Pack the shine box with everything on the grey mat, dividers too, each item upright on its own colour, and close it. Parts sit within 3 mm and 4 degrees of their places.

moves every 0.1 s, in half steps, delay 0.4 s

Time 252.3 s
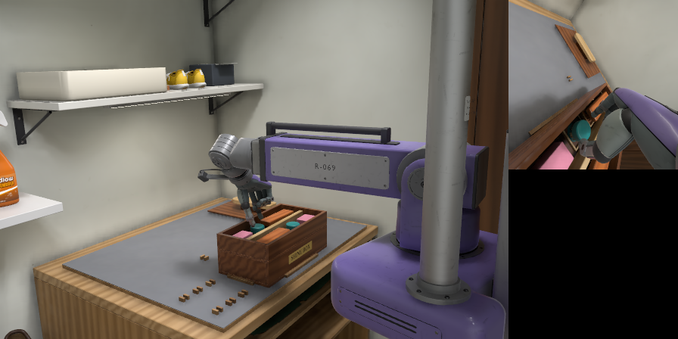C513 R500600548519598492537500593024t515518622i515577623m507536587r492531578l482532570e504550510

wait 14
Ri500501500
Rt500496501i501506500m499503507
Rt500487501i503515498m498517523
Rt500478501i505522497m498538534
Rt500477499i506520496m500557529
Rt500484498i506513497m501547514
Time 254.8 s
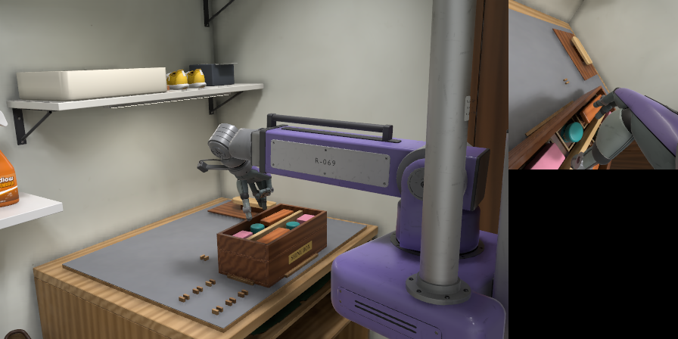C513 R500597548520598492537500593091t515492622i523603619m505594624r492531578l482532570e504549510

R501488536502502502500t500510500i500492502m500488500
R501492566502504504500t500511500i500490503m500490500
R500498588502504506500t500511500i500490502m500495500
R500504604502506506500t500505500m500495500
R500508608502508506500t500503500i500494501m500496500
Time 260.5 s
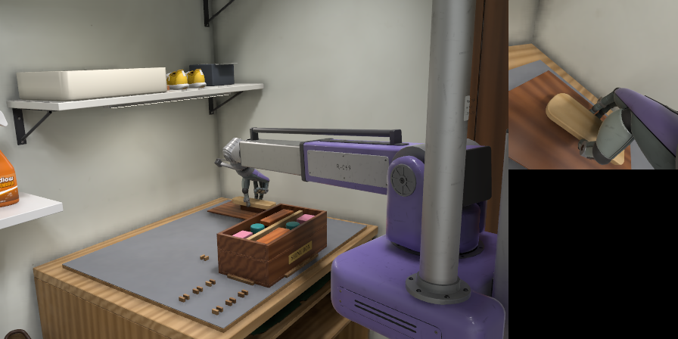C513 R497621647500600500558500581044t515517622i524576623m507576623r492529572l484530563e497569600

Ri499485498r500499504
hold
Rr500500504
hold
hold
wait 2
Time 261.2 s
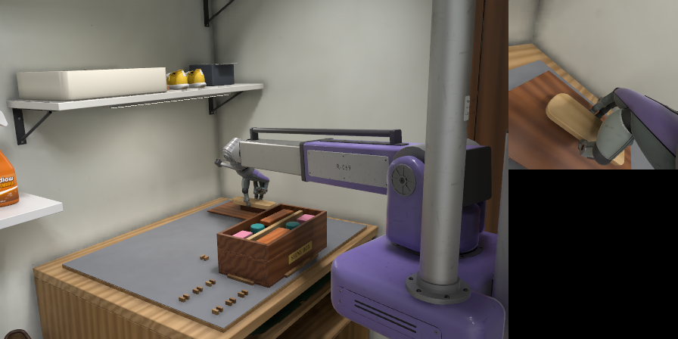C513 R497621647500600500558500581044t515517622i524576623m506576623r491526577l484529561e497569600

R502480500500498500500
R502460496500494500500
R499436482500484500500
R497420466500472500500
R496422450500464500500
R494432440500462500500
R493446434500462500500
R493452432500462500500
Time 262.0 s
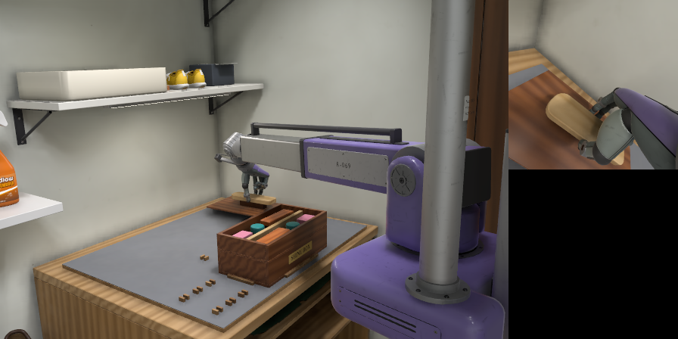C513 R497613645500600500552500586044t515516622i524576623m506576623r491527578l484529561e499560596

R493460432500462500500
R493464434500462500500
R493466434498462502500
R493468434498462502500
R493470434500462500500
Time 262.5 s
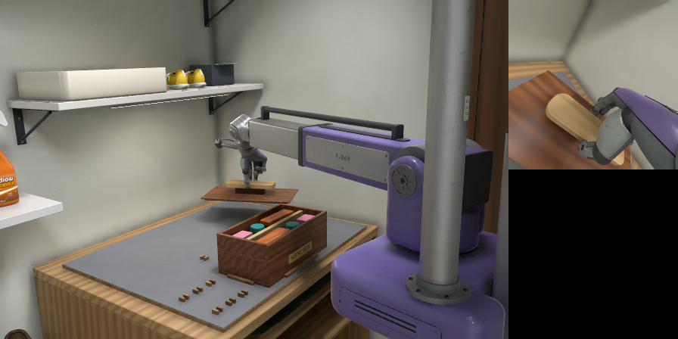C513 R495599630501600500521500598044t515516622i524576623m506576623r491527578l484529561e507548578

R493474434500462500500
R493474432498462500500
R493476432498462502500
R493478432500462502500
R495478432500462500500
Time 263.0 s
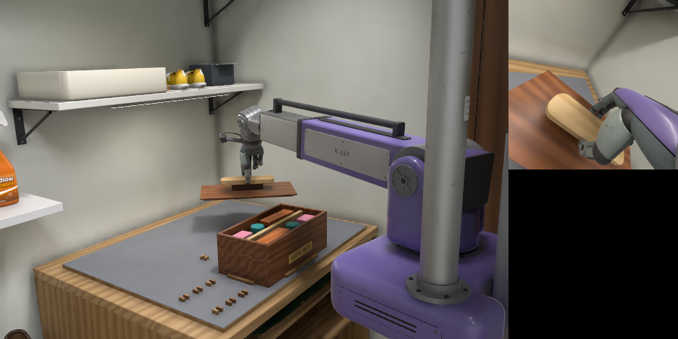C513 R492592613501600501487499599044t515516622i524576623m506576623r491527578l484529561e514543563

R493480430498462500500
R493482428498462500500
R493486424498462502500
R493490420498462500500
R491496416498462500500
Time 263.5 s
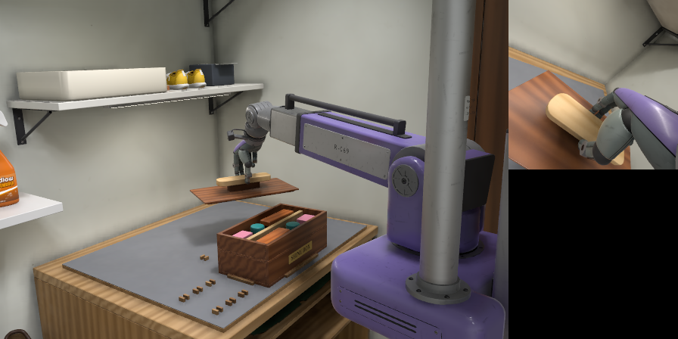C513 R490587596501600501454500589044t515516622i524576623m506576623r491527578l484529561e520539550

R490504414498462500500
R493518430498468502500
R496526454498476500500
R499520478498488500500
hold
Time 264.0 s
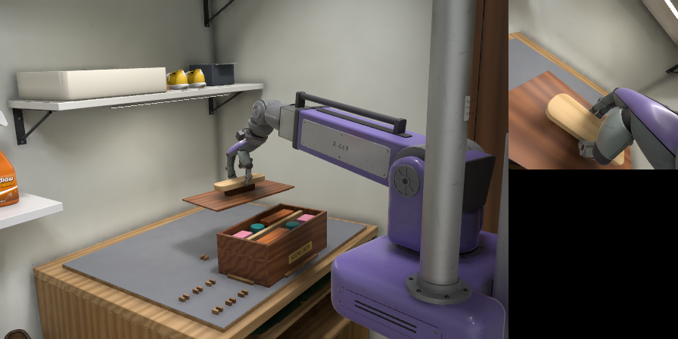C513 R487585576500600501427500569044t515516622i524576623m506576623r491527578l484529561e525539537

R502498498
hold
hold
B496499500
B484497500
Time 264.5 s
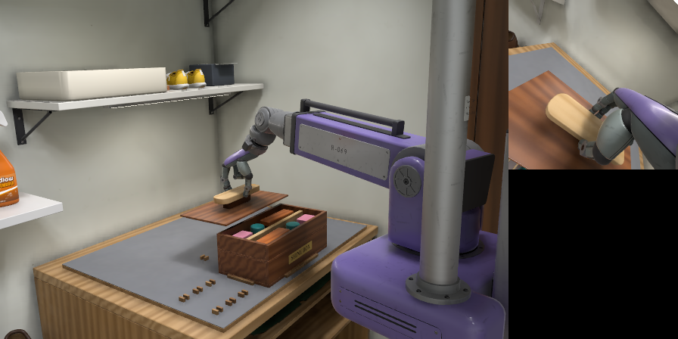C513 R486590567500600500418500558044t515516622i524576623m506576623r491527578l484529561e526542534

B469493500
B457490501
B450489501
B452490500
B459492500
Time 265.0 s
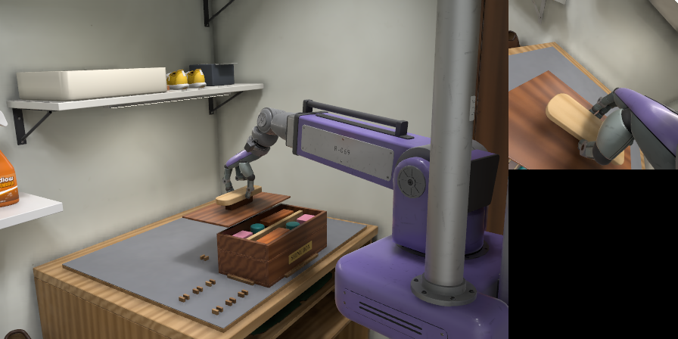C513 R491590563500600500418501558044t515516622i524576623m506576623r491527578l484529561e532542530

B472494500
B489497500
hold
hold
hold
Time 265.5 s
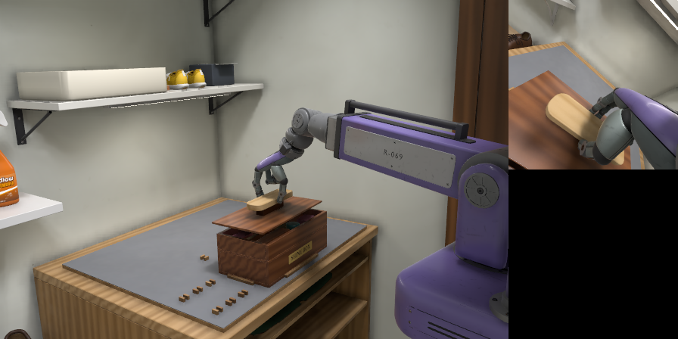C513 R511589548500600500418500558044t515516622i524576623m506576623r491527578l484529561e550542516

hold
R508504496
R510512494502502500500
R508512494
R504510496
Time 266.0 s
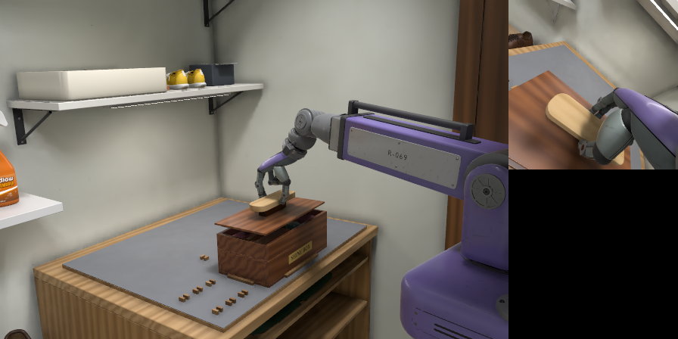C513 R511590549500600500418500558044t515516622i524576623m506576623r491527578l484529561e550542515

R502508500
R502508500
R502506500
R502506500
hold
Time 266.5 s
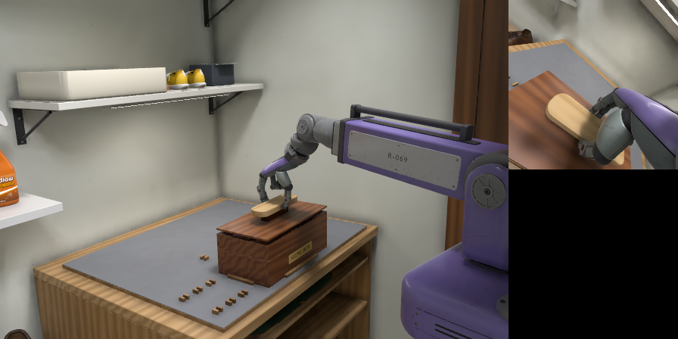C513 R512594548500600501419500558044t515516622i524576623m506576623r491527578l484529561e551545514

R502500498
hold
hold
hold
R502498500t501515497i499492499m500492498r500500501
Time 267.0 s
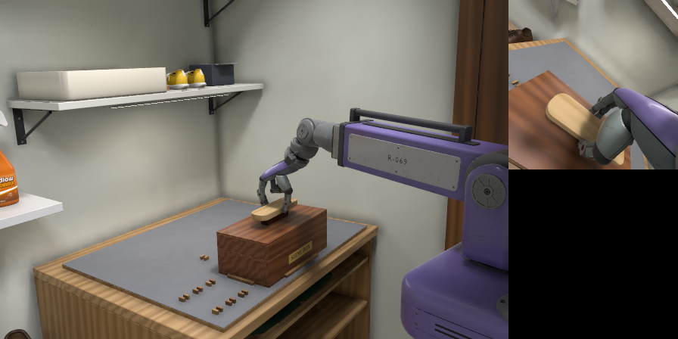C513 R512596548500600501419500558044t515516622i524576623m506576623r491527578l484529561e551547514

Rt501500500i500501500m501500500r500500501
Rt500499500m500501500r500500499
Rr500500499
Rt500499500i500501500m499501500
hold
Rt500496500i500505500m500505500l500500501
Rt500493500i500508500m500507500r500502500l499501505
Ri500509500m500508500r500503500l499501506
Rt500497500i499505500r500504500l498502507
Rl499502505
Rl499502504
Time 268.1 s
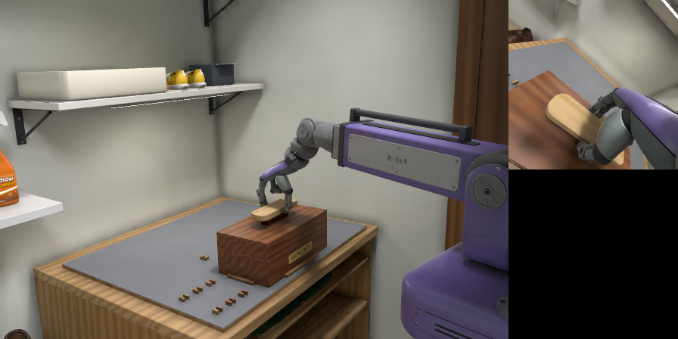C513 R512596548500600501419500558056t515511622i524582623m506582623r491527578l484530562e551547514

Rr500501500l500501502
Rl500501502
hold
hold
hold
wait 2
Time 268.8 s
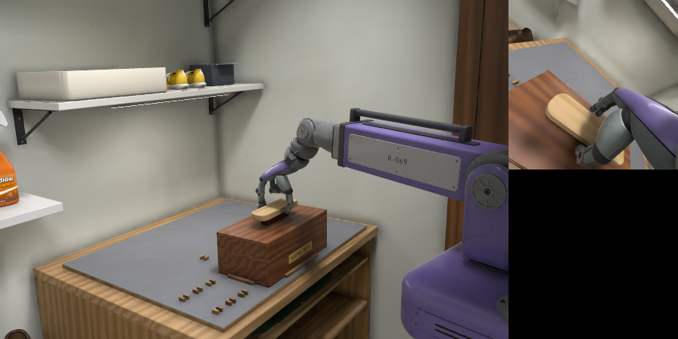C513 R512596548500600501419500558064t515508622i523587623m506587623r491532579l482532570e551547514

hold
R502486500
R502472500
R502454500
R500440502
R502432500
R502430500
R502440500
R502456500
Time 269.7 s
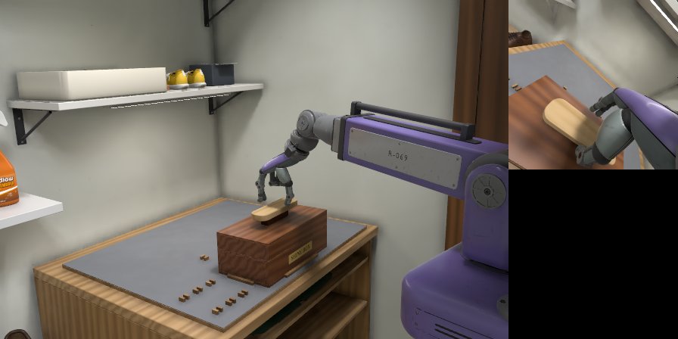C513 R512588548500600501419500558064t515508622i523587623m506587623r491532579l482532570e551541514

R502476500
hold
hold
hold
hold
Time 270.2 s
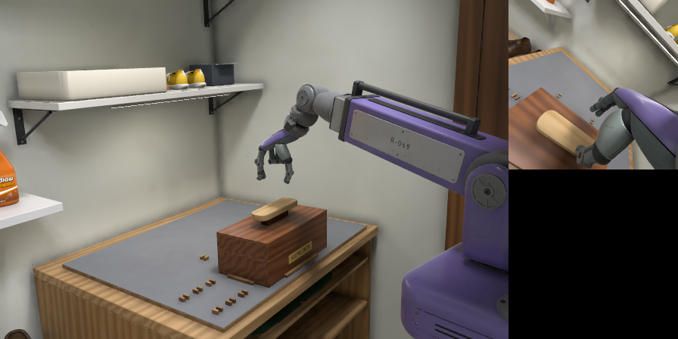C513 R512575548500600501419500558064t515508622i523587623m506587623r491532579l482532570e551530515

hold
hold
hold
hold
hold
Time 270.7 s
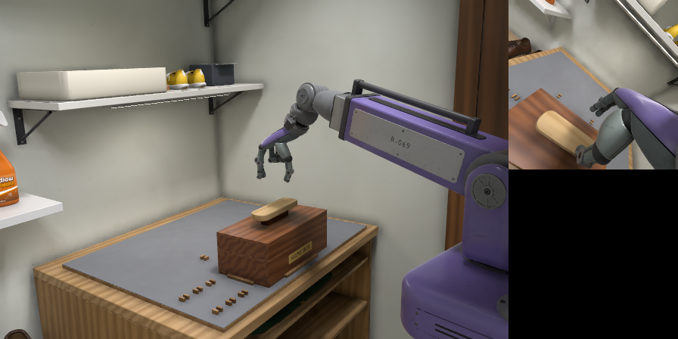C513 R512575548500600501419500558064t515508622i523587623m506587623r491532579l482532570e551530515

hold
hold
hold
hold
hold
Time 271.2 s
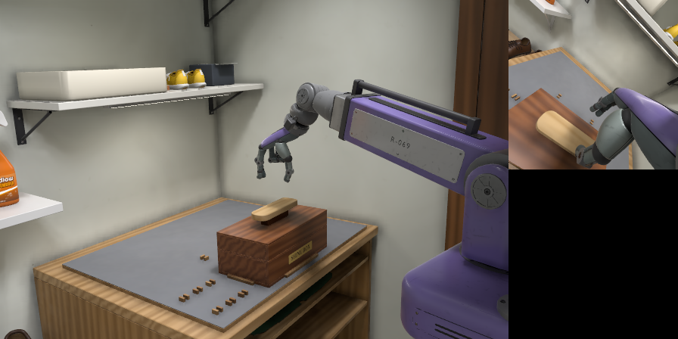C513 R512575548500600501419500558064t515508622i523587623m506587623r491532579l482532570e551530515

done
